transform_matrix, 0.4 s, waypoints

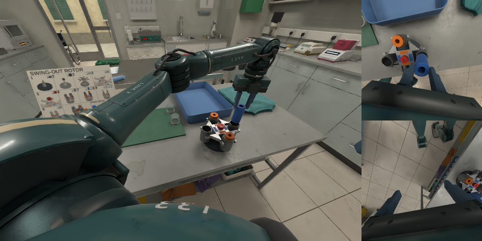R 370 -190 332, 0 0 -100, 0 100 0, 110. L 599 83 206, 0 1 -100, 47 -88 -1, 37. Base. Head 35 41. Camera 98 48 493, 62 43 -66, 57 -82 0
right matrix: -1.000 0.000 0.000 0.370 0.000 1.000 0.000 -0.190 0.000 0.000 -1.000 0.332; gripper: 0.110
left matrix: 0.885 0.466 -0.004 0.599 0.466 -0.885 0.007 0.083 0.000 -0.008 -1.000 0.206; gripper: 0.037
base: 0.000 0.000 0.000
head: 0.610 0.714

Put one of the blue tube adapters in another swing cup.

right matrix: -1.000 0.000 -0.001 0.370 0.000 1.000 0.000 -0.190 0.001 0.000 -1.000 0.332
left matrix: 0.885 0.466 0.002 0.599 0.466 -0.884 0.012 0.083 0.008 -0.009 -1.000 0.165; gripper: 0.028
head: 0.609 0.714
